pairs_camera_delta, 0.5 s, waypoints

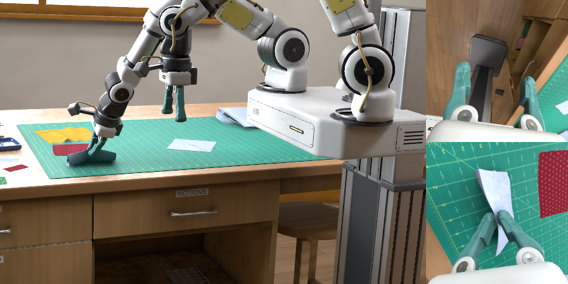R -309 20 1837, -41 80 44, -35 -58 74, 2. L -84 -63 1519, -4 97 23, -38 -23 89, 72. Camera 511, 4 -97 -24

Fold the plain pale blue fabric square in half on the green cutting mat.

R: position x=+11 y=+27 z=-23 rotation rx=+1.9 ry=+0.0 rz=+0.6 grip=-2 | L: position x=+0 y=+0 z=-1 rotation rx=+0.1 ry=+0.0 rz=+0.1
